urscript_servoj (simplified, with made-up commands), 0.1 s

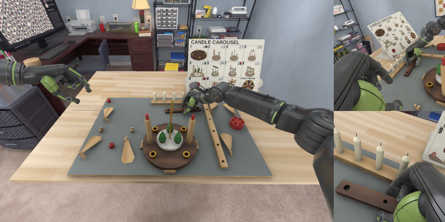R joints 81 32 -91 71 82 -37 44, 650 -84 27, -5 46 -89, 99 11 0, 18, tips 15 23 124, 15 70 125, 7 43 74, -10 40 66, -21 39 60. L joints 68 73 -48 95 129 -63 -19, 475 270 239, -2 -55 -83, -71 59 -38, 19, tips 15 -23 124, 15 -70 126, 6 -44 74, -10 -40 66, -21 -39 59. Torso joints 423. Base. Head 0 42. Camera 108 2 499, 74 0 -67, 0 -100 0
right: servoj([1.4133, 0.5508, -1.5920, 1.2317, 1.4376, -0.6374, 0.7681])
right: rq_move(207)
right: set_thumb([0.015, 0.023, 0.124])
right: set_index([0.015, 0.070, 0.125])
right: set_middle([0.007, 0.043, 0.074])
right: set_ring([-0.010, 0.040, 0.066])
right: set_little([-0.021, 0.039, 0.060])
left: servoj([1.1895, 1.2665, -0.8422, 1.6576, 2.2501, -1.1022, -0.3365])
left: rq_move(206)
left: set_thumb([0.015, -0.023, 0.124])
left: set_index([0.015, -0.070, 0.126])
left: set_middle([0.006, -0.044, 0.074])
left: set_ring([-0.010, -0.040, 0.066])
left: set_little([-0.021, -0.039, 0.059])
set_torso([0.423])
set_base([0.000, 0.000, 0.0000])
set_head([0.0019, 0.7296])

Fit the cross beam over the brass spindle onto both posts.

right: servoj([1.4090, 0.5468, -1.5941, 1.2293, 1.4322, -0.6339, 0.7723])
right: rq_move(210)
right: set_thumb([0.015, 0.026, 0.124])
right: set_index([0.015, 0.068, 0.125])
right: set_middle([0.007, 0.043, 0.073])
right: set_ring([-0.010, 0.040, 0.065])
left: servoj([1.1896, 1.2654, -0.8424, 1.6558, 2.2500, -1.1029, -0.3372])
left: set_thumb([0.016, -0.023, 0.124])
left: set_index([0.015, -0.071, 0.126])
left: set_middle([0.006, -0.044, 0.075])
left: set_little([-0.022, -0.039, 0.059])
set_base([0.000, 0.000, 0.0003])
